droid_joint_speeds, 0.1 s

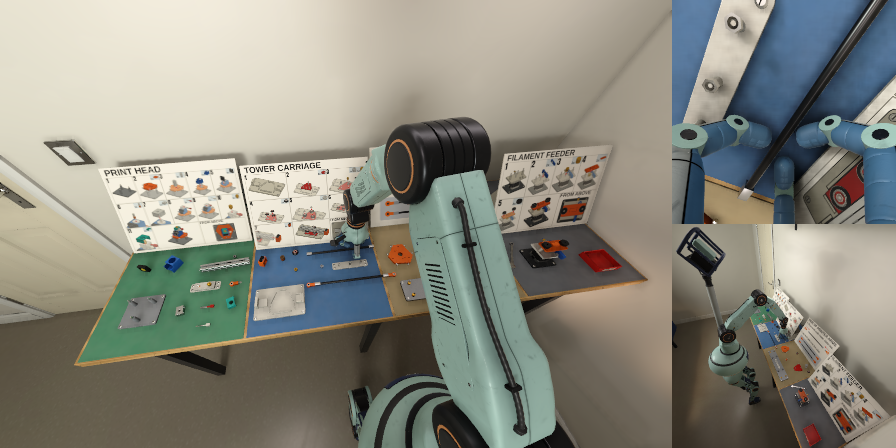R joints -8 42 100 -1 32 9, 499 73 -1, 0 0 -100, 100 0 0, 25, tips 0 -20 132, 18 10 132, -18 11 132. Torso joints 300. Base. Head -8 50. Camera 46 199 696, 64 -9 -77, -14 -99 0

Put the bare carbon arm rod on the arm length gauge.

[0.00, 0.01, -0.01, 0.00, 0.00, 0.00, 0.86, 0.000, 0.045, 0.008, -0.047, -0.023, 0.008, 0.040, -0.020, 0.000, -0.001, 0.000, 0.000, 0.00, 0.00, 0.00]
